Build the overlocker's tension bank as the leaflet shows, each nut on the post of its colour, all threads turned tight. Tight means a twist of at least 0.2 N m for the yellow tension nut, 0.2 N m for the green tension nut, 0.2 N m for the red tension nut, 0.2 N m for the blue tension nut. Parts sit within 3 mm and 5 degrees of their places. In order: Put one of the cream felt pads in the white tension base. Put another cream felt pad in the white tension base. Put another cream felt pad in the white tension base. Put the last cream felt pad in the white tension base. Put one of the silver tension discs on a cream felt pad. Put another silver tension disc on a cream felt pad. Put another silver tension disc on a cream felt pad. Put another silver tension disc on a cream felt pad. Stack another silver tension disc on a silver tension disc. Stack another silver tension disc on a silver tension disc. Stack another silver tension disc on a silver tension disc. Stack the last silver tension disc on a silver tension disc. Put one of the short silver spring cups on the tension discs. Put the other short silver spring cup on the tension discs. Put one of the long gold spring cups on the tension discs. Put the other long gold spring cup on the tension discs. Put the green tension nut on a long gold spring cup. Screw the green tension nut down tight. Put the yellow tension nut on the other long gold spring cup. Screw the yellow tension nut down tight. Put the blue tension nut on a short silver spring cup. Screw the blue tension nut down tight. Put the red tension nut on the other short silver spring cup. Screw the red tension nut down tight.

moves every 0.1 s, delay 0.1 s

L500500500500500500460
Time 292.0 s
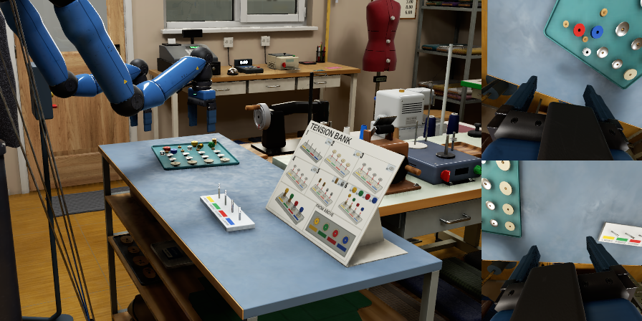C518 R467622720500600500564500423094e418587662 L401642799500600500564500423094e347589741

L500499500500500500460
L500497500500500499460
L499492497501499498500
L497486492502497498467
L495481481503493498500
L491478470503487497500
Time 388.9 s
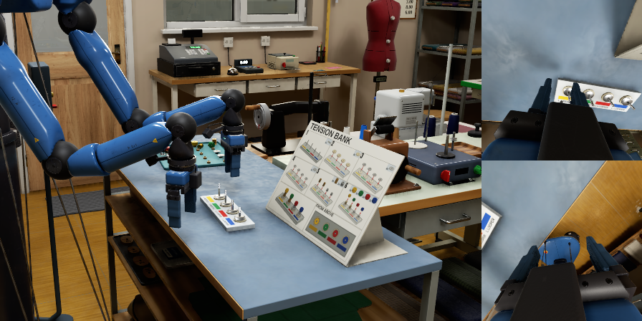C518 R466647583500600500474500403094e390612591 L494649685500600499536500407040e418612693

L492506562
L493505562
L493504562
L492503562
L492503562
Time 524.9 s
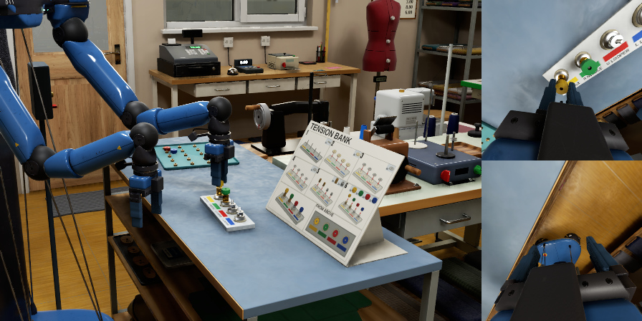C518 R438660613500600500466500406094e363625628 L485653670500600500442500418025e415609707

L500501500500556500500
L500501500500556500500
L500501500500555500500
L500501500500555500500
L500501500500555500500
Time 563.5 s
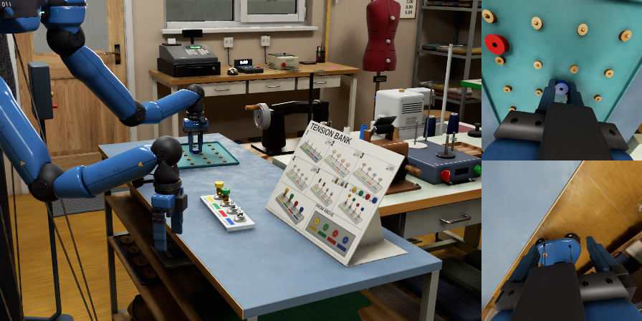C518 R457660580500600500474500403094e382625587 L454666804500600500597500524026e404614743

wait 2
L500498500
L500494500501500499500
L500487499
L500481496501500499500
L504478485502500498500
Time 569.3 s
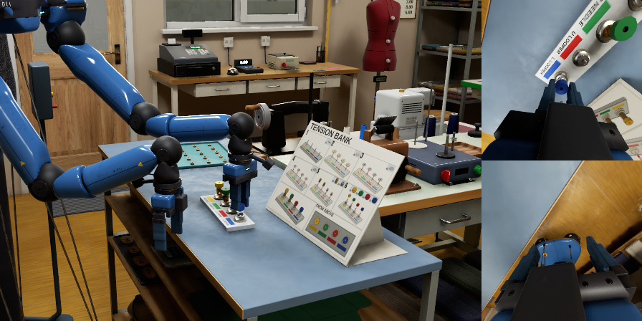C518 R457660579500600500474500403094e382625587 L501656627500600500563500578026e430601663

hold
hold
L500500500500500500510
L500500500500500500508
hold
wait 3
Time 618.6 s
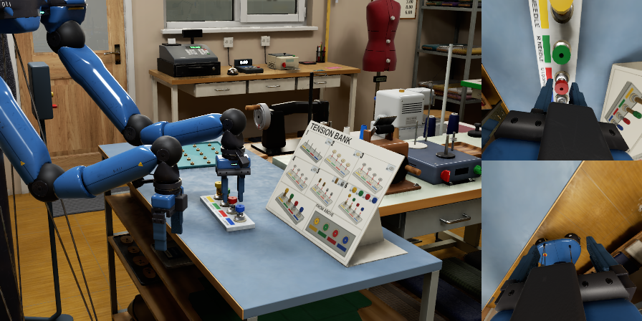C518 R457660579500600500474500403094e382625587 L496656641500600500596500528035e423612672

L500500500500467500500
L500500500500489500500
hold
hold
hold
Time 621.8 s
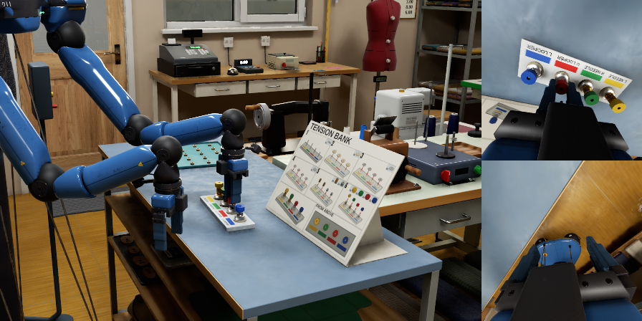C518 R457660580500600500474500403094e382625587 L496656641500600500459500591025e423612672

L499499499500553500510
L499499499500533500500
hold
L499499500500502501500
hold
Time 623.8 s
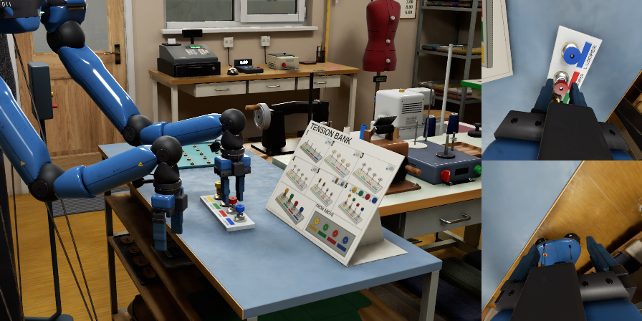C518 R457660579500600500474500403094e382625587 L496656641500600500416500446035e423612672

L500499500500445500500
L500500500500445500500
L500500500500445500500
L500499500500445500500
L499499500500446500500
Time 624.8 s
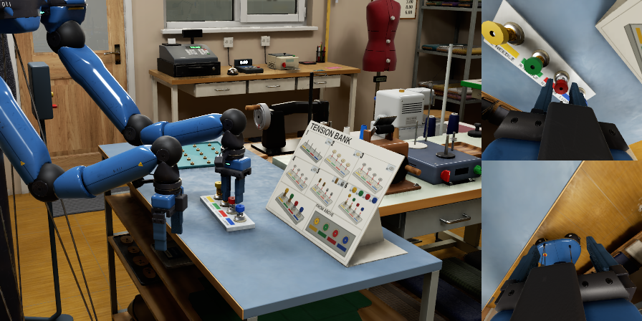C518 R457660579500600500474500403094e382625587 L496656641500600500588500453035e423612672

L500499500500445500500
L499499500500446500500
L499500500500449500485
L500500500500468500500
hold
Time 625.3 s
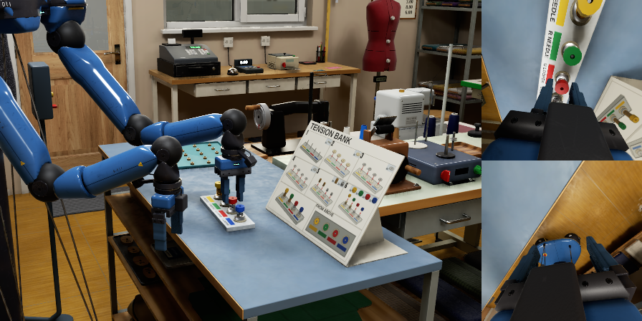C518 R457660579500600500474500403094e382625587 L496656641500600500588500547035e423612672

hold
hold
hold
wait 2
L499499500500523500500
L499499500500546500500
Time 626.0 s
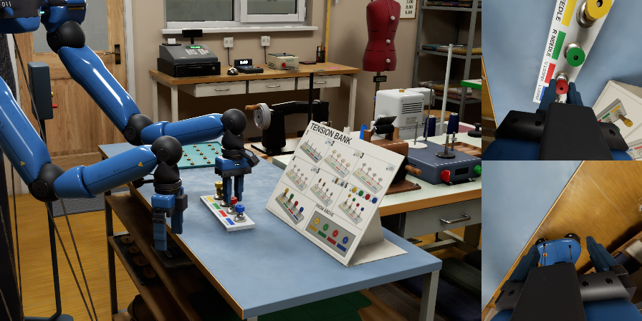C518 R457660579500600500474500403094e382625587 L496656641500600500589500546025e424612672

L500499500500554500500
L500499500500555500500
L500499500500555500500
L500499500500555500500
L500499500499555500500
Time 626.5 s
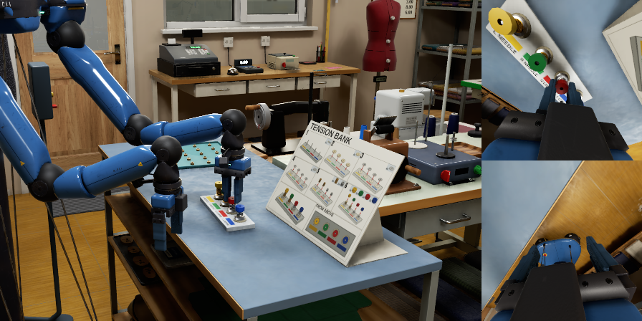C518 R457660579500600500474500403094e382625587 L496656641500600500585500448025e423612671

L500499500499555500500
L501499500500555500500
L501499500500554500500
L501499500500554500500
L501499500500555500500
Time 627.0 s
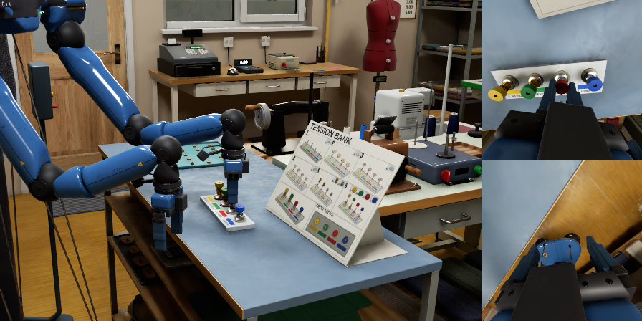C518 R457660580500600500474500403094e382625587 L495656641500600500498500400025e423612672

L501499499499555500500
L501499499499555500500
L501499499499555500500
L501499499500555500500
L500499499500555500500
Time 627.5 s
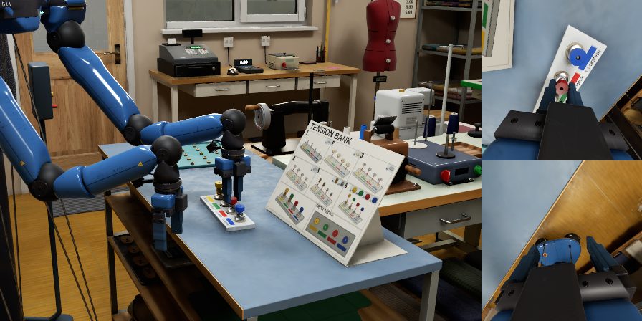C518 R457660580500600500474500403094e382625587 L496656641500600500412500452025e423612672

L500500499499555500500
L500500499499555500500
L500500499500554500500
L500500499500555500500
L500499499500555500500
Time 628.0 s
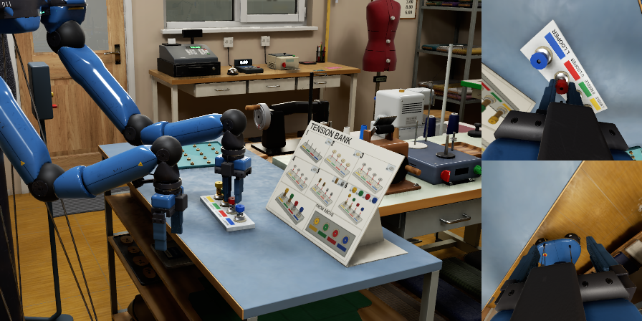C518 R457660580500600500474500403094e382625587 L496656641500600500414500551025e423612672

L499499499500555500500
L499500499500555500500
L499500499500555500500
L499500499500551500510
L499500499500531500500
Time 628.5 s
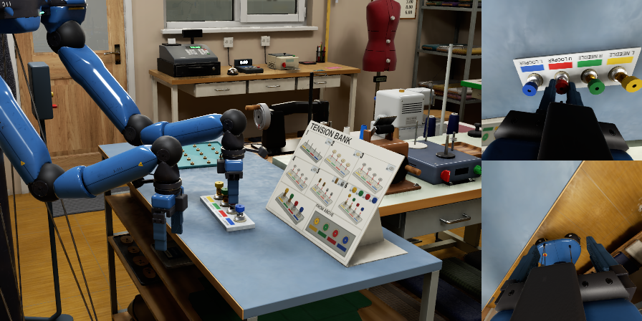C518 R457660580500600500474500403094e382625587 L496656641500600500501500600025e423612672

L499499500500511500500
hold
L499500500
hold
L500500500500496500500
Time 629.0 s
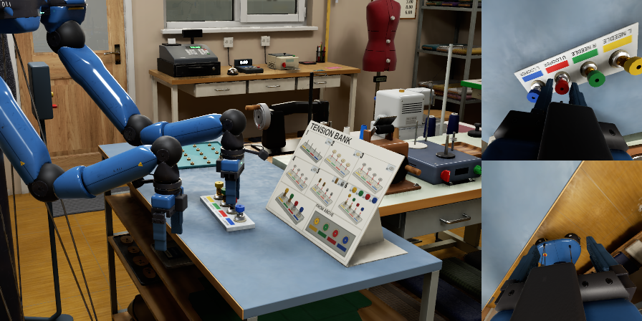C518 R457660579500600500474500403094e381625587 L496656641500600500519500598035e423612672

L500499500500476500500
L500499500500455500500
L500500500500446500500
L500500500500444500500
L500499500500444500500
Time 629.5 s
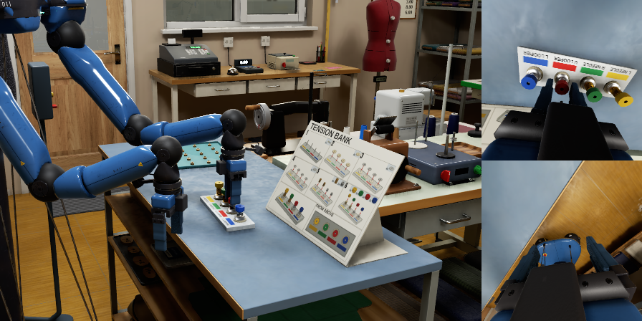C518 R457660579500600500474500403094e382625587 L496656641500600500454500589035e423612672

L500499500500444500500
L499500500500444500500
L499500500500445500500
L500500500500445500500
L500500500500444500500
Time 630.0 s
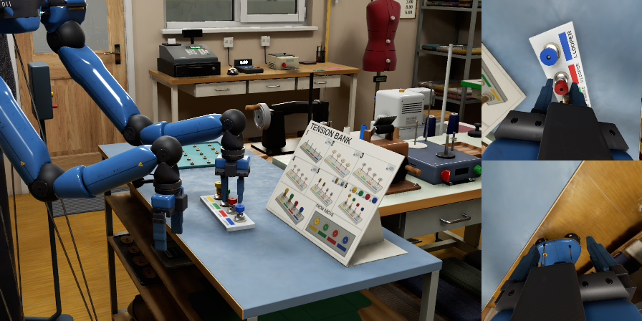C518 R457660579500600500474500403094e382625587 L496656641500600500400500503035e423612672

L500499500500444500500
L500499500500444500500
L500500500500444500500
L499500501500444500500
L499499501500445500500
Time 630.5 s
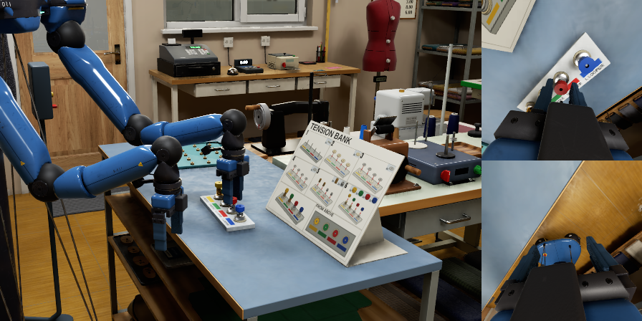C518 R457660579500600500474500403094e382625587 L496656641500600500449500414035e423612672

L500500500500444500500
L500500500500444500500
L500499500500444500500
L500499500500444500500
L500500500500445500500
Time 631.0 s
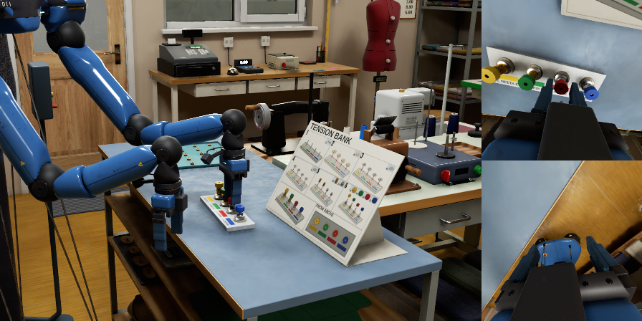C518 R457660579500600500474500403094e382625587 L496656641500600500551500414035e423612672

L499500500500445500500
L499500500500444499500
L500500500500444499500
L500499500500444500500
L500499500500444500500
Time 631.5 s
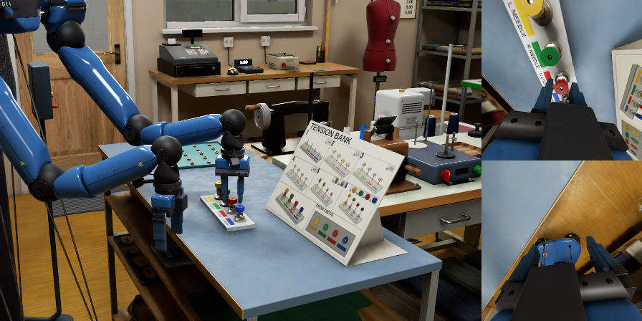C518 R457660579500600500474500403094e382625587 L496656641500600500600500502035e423612672

L500500500500448500485
L500500500500468500500
L500499500500489500500
hold
hold
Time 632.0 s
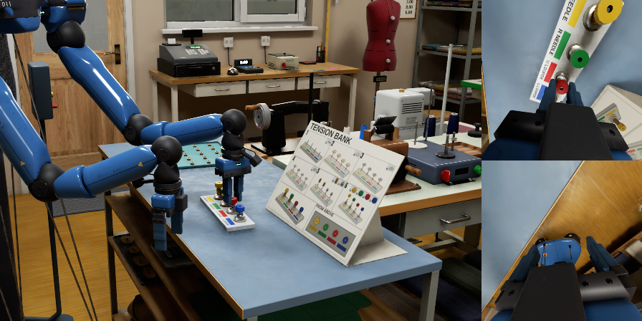C518 R457660579500600500474500403094e382625587 L496656641500600500581500559024e423612672

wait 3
L499499501
hold
hold
L499499500500524500500
L499499500500547500500
L499499500500555500500
L499499501500555500500
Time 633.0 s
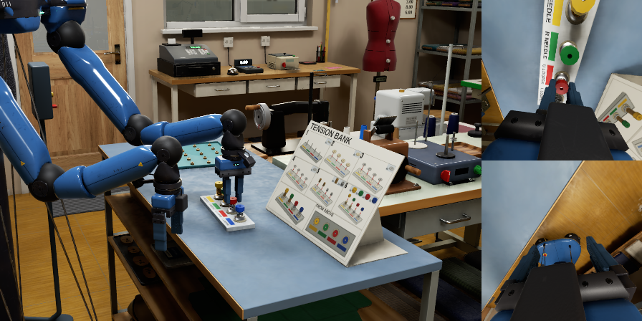C518 R457660579500600500474500403094e382625587 L496656641500600500596500527024e423612672

L500499501500556500500
L500499501500556500500
L500499501500556500500
L500499500500556500500
L500499500500555500500
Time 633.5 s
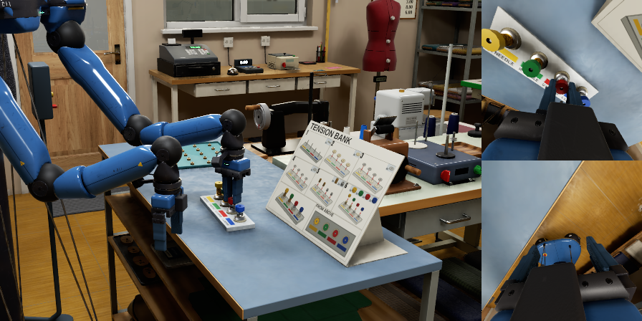C518 R457660579500600500474500403094e382625587 L496657641500600500570500429024e423612672

L500499500500556500500
L500499500500556500500
L500499500500556500500
L500499500500556500500
L500499500500556500500
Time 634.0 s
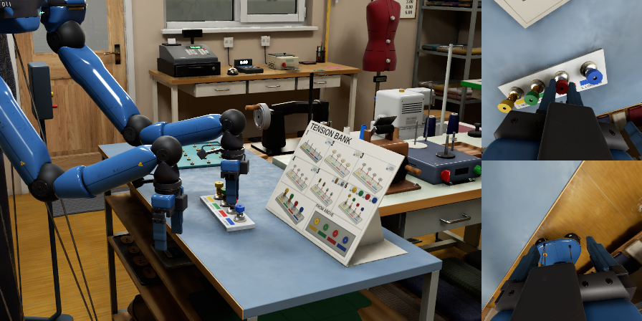C518 R457660580500600500474500403094e382625587 L495657641500600500472500404024e423612672

L500499500500556500500
L500499499500555500500
L500499499500556500500
L500499499500556500500
L500499499500556500500
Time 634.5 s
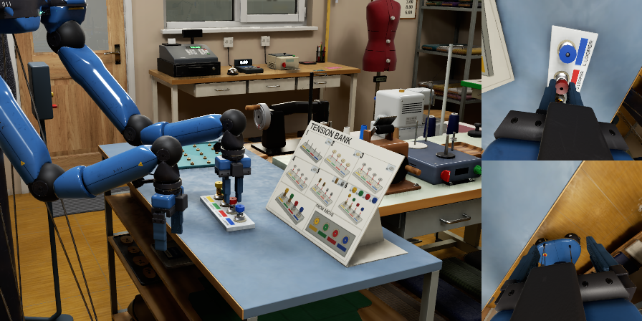C518 R457660580500600500474500403094e382625587 L496657641500600500403500478024e423612672

L500499499500556500500
L499499499500556500500
L499499499500556500500
L499499499500556500500
L499499499500555500500
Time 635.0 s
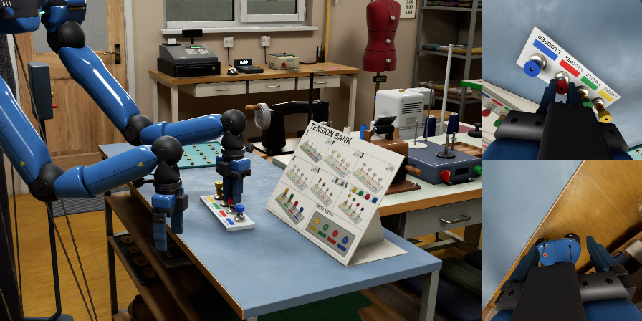C518 R457661580500600500474500403094e382625587 L496657641500600500433500574024e423612672

L499499499500556500500
L499499499500552500510
L499499500500532500500
L499499500500511500500
hold
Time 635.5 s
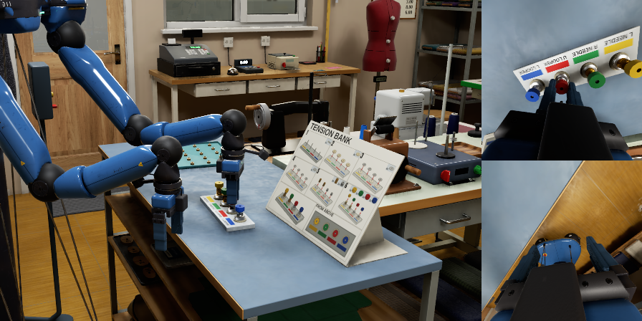C518 R457660579500600500474500403094e382625587 L496657641500600500517500598024e423612672

L499499500
hold
L500500500500496500500
L500500500500476500500
L500500500500454500500
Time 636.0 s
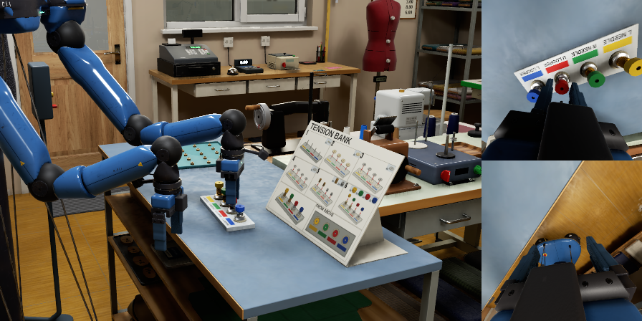C518 R457660579500600500474500403094e381625587 L496656641500600500517500599034e423612672

L499499500500444500500
L499499500500443500500
L500500500500443500500
L500500501500443500500
L500499501500443500500
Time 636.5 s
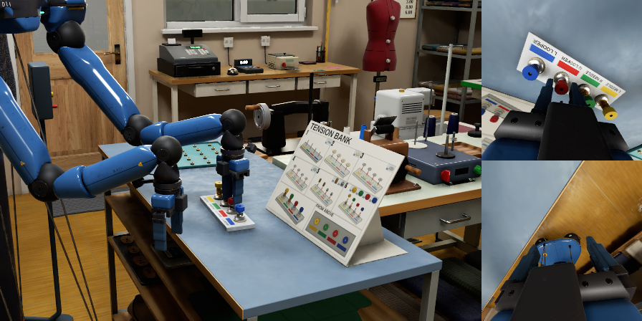C518 R457660579500600500474500403094e382625587 L496656641500600500427500568034e423612672

L500500500500443500500
L500500500500443500500
L499500500500443500500
L499499500500443500500
L500499500500442500500
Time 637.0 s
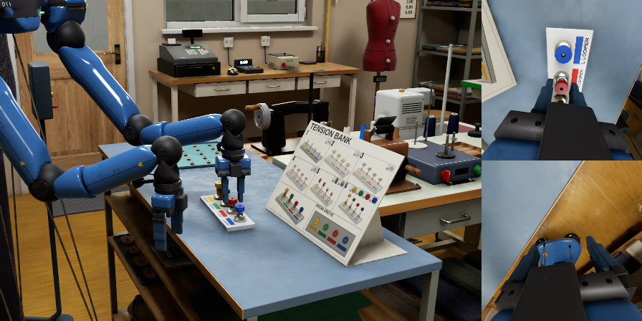C518 R457660579500600500474500403094e382625587 L496657641500600500406500467034e423612672

L500499500500442500500
L500500500500443500500
L500500500500443500500
L500500500500443500500
L500500500500443500500
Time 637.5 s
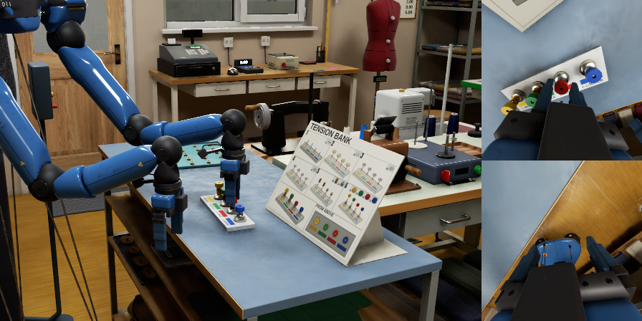C518 R457660579500600500474500403094e382625587 L496656641500600500486500401034e423612672

L499499500500447500478
L499499500500467500500
L500500500500488500500
L500500500
hold
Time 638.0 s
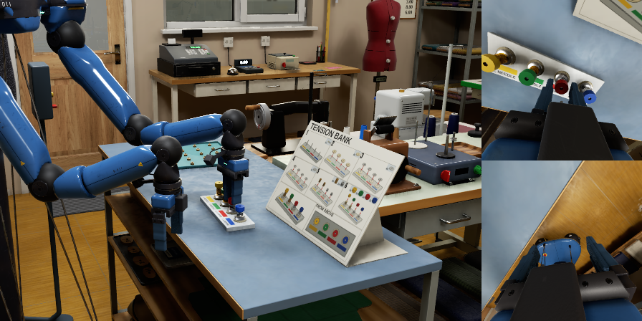C518 R457660579500600500474500403094e382625587 L496657641500600500556501417026e423612672

hold
L500499500500504499500
L500499500500523499500
L500499500500543500500
L500499500499552500500
